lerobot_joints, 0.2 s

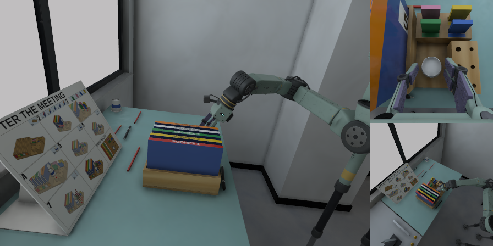R joints 72 98 -79 116 -97 76 45, 760 -94 886, 47 2 -88, 3 -100 0, 56. Torso joints 580. Base. Camera 813 675 1269, 2 -91 -41, -99 -7 10
{"j1.pos": 71.9, "j2.pos": 98.2, "j3.pos": -79.1, "j4.pos": 115.7, "j5.pos": -97.1, "j6.pos": 75.8, "j7.pos": 44.7, "grip.pos": 47, "t1.pos": 580.4, "forward.pos": 0.0, "left.pos": 0.0, "turn_left.pos": 0.0}

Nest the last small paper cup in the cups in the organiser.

{"j1.pos": 71.8, "j2.pos": 99.1, "j3.pos": -77.8, "j4.pos": 115.1, "j5.pos": -95.7, "j6.pos": 76.6, "j7.pos": 44.2, "grip.pos": 47, "t1.pos": 580.4, "forward.pos": 0.2, "left.pos": -0.1, "turn_left.pos": 0.0}
